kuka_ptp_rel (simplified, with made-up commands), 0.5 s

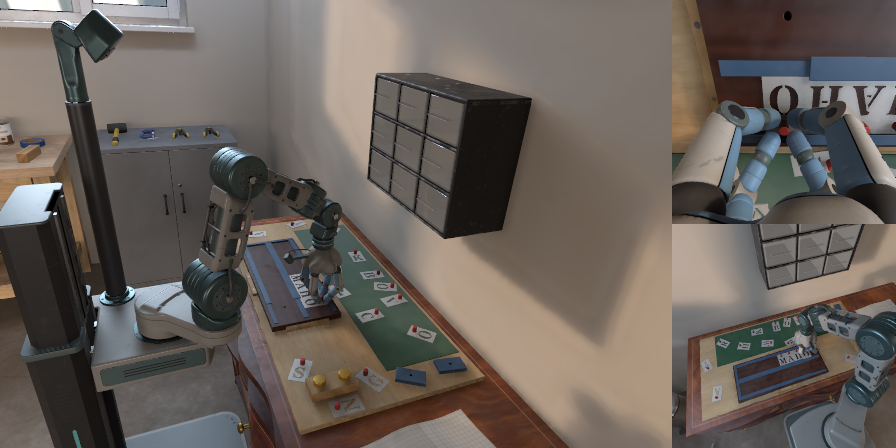R joints 47 -67 9 120 0 51 -25, 474 -11 50, -1 0 -100, 71 70 -1, 17, tips 0 -18 158, 18 0 158, 0 18 158, -19 0 157. Torso joints 508. Base. Camera 91 -989 775, 36 83 -43, 93 -37 4

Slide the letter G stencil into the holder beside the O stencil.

PTP_REL {A1 0.48, A2 0.61, A3 -2.08, A4 -1.15, A5 -0.06, A6 3.23, A7 -1.55}
GRIP(19.9)
SET_thumb({thumb_x 0.0, thumb_y 4.8, thumb_z 0.2})
SET_index({index_x -4.8, index_y 0.0, index_z 0.4})
SET_middle({middle_x 0.0, middle_y -3.7, middle_z 0.0})
SET_ring({ring_x 6.5, ring_y 0.0, ring_z 0.6})
